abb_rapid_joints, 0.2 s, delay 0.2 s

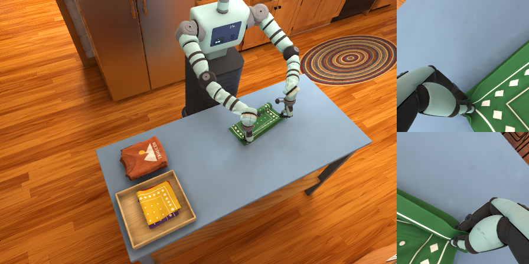R joints 74 18 -51 34 83 -89 58, 626 -126 875, -44 4 -90, 90 -8 -44, 0, tips 13 35 105, 20 41 105, 5 41 106. L joints 62 33 -52 68 84 -100 90, 568 162 862, -41 -14 -90, -85 -29 43, 0, tips 14 -37 105, 14 -45 106, 4 -37 105. Torso joints 281. Base. Camera 1230 -733 2098, -50 26 -82, 42 91 3
T_ROB_R: MoveAbsJ [74.4,18.3,-51.1,34.0,83.2,-89.3,58.5], vmax, fine, tool0;
T_ROB_R: g_MoveTo 0.0;
T_ROB_R: Set_thumb [13.1,34.8,104.8];
T_ROB_R: Set_index [20.0,41.0,105.2];
T_ROB_R: Set_middle [4.9,40.6,106.4];
T_ROB_L: MoveAbsJ [62.0,33.3,-52.3,67.8,84.3,-99.9,90.3], vmax, fine, tool0;
T_ROB_L: g_MoveTo 0.0;
T_ROB_L: Set_thumb [13.5,-36.7,105.2];
T_ROB_L: Set_index [14.2,-44.6,105.9];
T_ROB_L: Set_middle [3.6,-37.3,104.8];
Set_torso [280.5];
Set_base [0.0,0.0,0.0];

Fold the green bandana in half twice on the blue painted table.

T_ROB_R: MoveAbsJ [76.1,16.2,-50.9,28.5,82.8,-87.4,55.2], vmax, fine, tool0;
T_ROB_R: Set_thumb [14.3,53.2,97.1];
T_ROB_R: Set_index [16.2,29.9,100.2];
T_ROB_R: Set_middle [4.3,32.4,101.9];
T_ROB_L: MoveAbsJ [62.0,33.3,-52.3,67.8,84.4,-99.9,90.2], vmax, fine, tool0;
T_ROB_L: g_MoveTo 0.3;
T_ROB_L: Set_thumb [14.9,-55.9,97.3];
T_ROB_L: Set_index [16.4,-29.3,99.8];
T_ROB_L: Set_middle [3.6,-33.0,102.3];
Set_base [0.1,0.0,0.0];
